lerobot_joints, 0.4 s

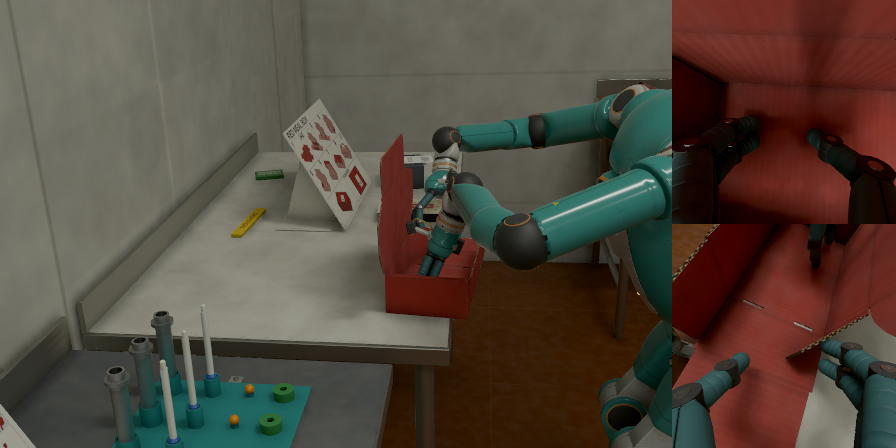R joints 63 63 -38 100 99 -68 19, 511 -141 857, 5 62 -78, 93 26 27, 71, tips 0 -44 145, 12 45 146, -12 43 146. L joints 85 47 -65 107 -127 88 -19, 538 96 822, 38 3 -92, -8 -99 -7, 48, tips 0 32 146, 12 -33 146, -12 -32 147. Torso joints 422. Base. Camera 436 1627 1548, 17 -92 -35, -99 -16 -5
{"right_j1.pos": 63.1, "right_j2.pos": 62.6, "right_j3.pos": -38.2, "right_j4.pos": 100.0, "right_j5.pos": 99.3, "right_j6.pos": -67.7, "right_j7.pos": 19.0, "right_grip.pos": 56, "right_thumb_x.pos": 0.0, "right_thumb_y.pos": -43.8, "right_thumb_z.pos": 145.4, "right_index_x.pos": 11.5, "right_index_y.pos": 44.7, "right_index_z.pos": 146.3, "right_middle_x.pos": -11.5, "right_middle_y.pos": 42.9, "right_middle_z.pos": 146.4, "left_j1.pos": 85.0, "left_j2.pos": 46.9, "left_j3.pos": -65.2, "left_j4.pos": 107.0, "left_j5.pos": -126.6, "left_j6.pos": 87.7, "left_j7.pos": -18.8, "left_grip.pos": 38, "left_thumb_x.pos": 0.0, "left_thumb_y.pos": 32.2, "left_thumb_z.pos": 145.5, "left_index_x.pos": 11.5, "left_index_y.pos": -32.7, "left_index_z.pos": 146.4, "left_middle_x.pos": -11.5, "left_middle_y.pos": -32.4, "left_middle_z.pos": 146.9, "t1.pos": 421.8, "forward.pos": 0.0, "left.pos": 0.0, "turn_left.pos": 0.0}

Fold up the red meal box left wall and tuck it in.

{"right_j1.pos": 76.0, "right_j2.pos": 58.4, "right_j3.pos": -49.2, "right_j4.pos": 109.2, "right_j5.pos": 80.4, "right_j6.pos": -78.3, "right_j7.pos": 28.7, "right_grip.pos": 55, "right_thumb_x.pos": 0.0, "right_thumb_y.pos": -44.0, "right_thumb_z.pos": 145.3, "right_index_x.pos": 11.5, "right_index_y.pos": 41.8, "right_index_z.pos": 146.3, "right_middle_x.pos": -11.5, "right_middle_y.pos": 42.7, "right_middle_z.pos": 146.3, "left_j1.pos": 84.7, "left_j2.pos": 46.0, "left_j3.pos": -66.2, "left_j4.pos": 105.6, "left_j5.pos": -127.5, "left_j6.pos": 87.8, "left_j7.pos": -18.8, "left_grip.pos": 46, "left_thumb_x.pos": 0.0, "left_thumb_y.pos": 41.7, "left_thumb_z.pos": 147.5, "left_index_x.pos": 11.5, "left_index_y.pos": -32.8, "left_index_z.pos": 146.4, "left_middle_x.pos": -11.5, "left_middle_y.pos": -33.9, "left_middle_z.pos": 147.1, "t1.pos": 421.1, "forward.pos": 0.1, "left.pos": 0.1, "turn_left.pos": 0.0}
